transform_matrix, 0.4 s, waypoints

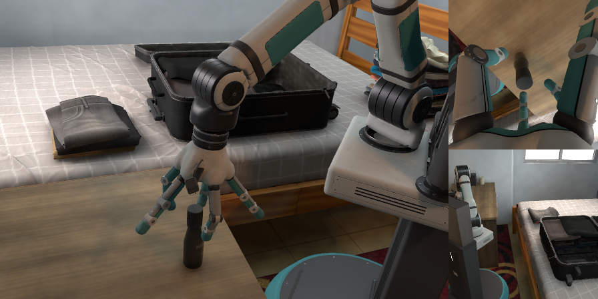R 347 497 861, 7 12 -99, 77 -64 -2, 90, tips 0 -53 147, 112 -37 130, 31 43 147, -31 43 146, -113 -37 129. Camera 73 1041 1354, 33 -80 -50, -90 -42 7
matrix: 0.640 0.766 0.067 0.347 0.757 -0.643 0.118 0.497 0.133 -0.024 -0.991 0.861; gripper: 0.090; thumb: 0.000 -0.053 0.147; index: 0.112 -0.037 0.130; middle: 0.031 0.043 0.147; ring: -0.031 0.043 0.146; little: -0.113 -0.037 0.129

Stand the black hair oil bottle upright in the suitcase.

matrix: 0.639 0.766 0.068 0.347 0.757 -0.643 0.120 0.497 0.136 -0.025 -0.990 0.810; gripper: 0.060; thumb: 0.000 -0.039 0.147; middle: 0.022 0.030 0.147; ring: -0.023 0.031 0.147
